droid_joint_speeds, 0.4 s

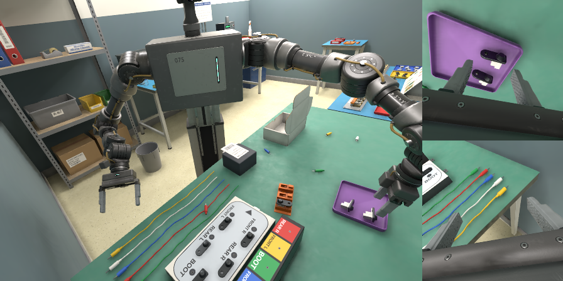R joints -22 41 -9 132 -1 -47 -140, 439 -338 97, 84 7 -53, 9 -100 0, 110. L joints 85 39 -122 40 -69 34 -29, 563 515 70, -12 -17 -98, 83 -56 0, 65. Torso joints 791. Base. Camera 946 -2 645, -84 2 -54, 9 99 -11

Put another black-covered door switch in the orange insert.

[0.00, 0.00, 0.00, 0.00, 0.00, 0.00, 0.00, 0.00, -0.18, -0.17, -0.18, -0.28, 0.18, 0.20, -0.13, 0.41, 0.000, 0.000, 0.000, 0.000]
